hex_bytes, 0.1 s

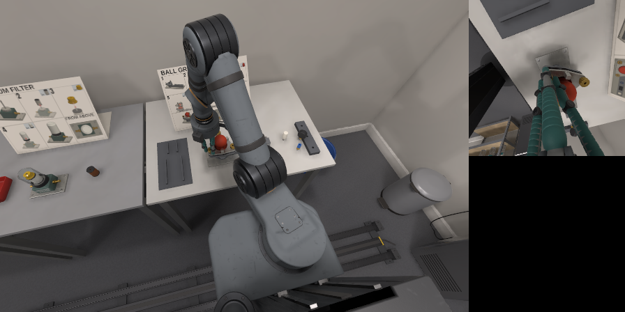R -103 731 480, 0 100 0, -61 0 79, 23. Camera 843, 0 85 52, 100 0 0

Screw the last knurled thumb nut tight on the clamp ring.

8008008008047F5ADBE44
